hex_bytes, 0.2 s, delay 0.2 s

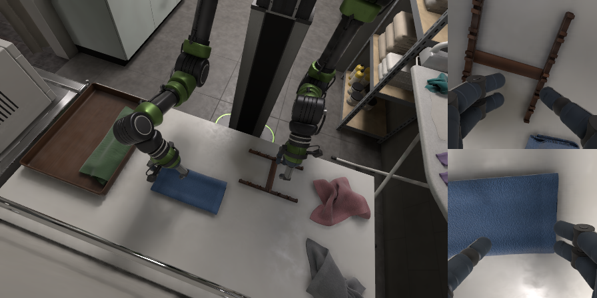R -120 699 289, -2 100 1, -95 -2 32, 65, tips 0 -42 145, 12 41 146, -12 40 146. L 262 665 303, 0 100 -4, -12 -4 -99, 36, tips 0 27 145, 12 -26 146, -12 -26 146. Base. Camera 1628, 8 87 48, 100 -9 0

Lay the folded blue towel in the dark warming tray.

8017F28D68008008007B0800800800800800800800800800800800800800800800B62800800800800800800800800800800800800
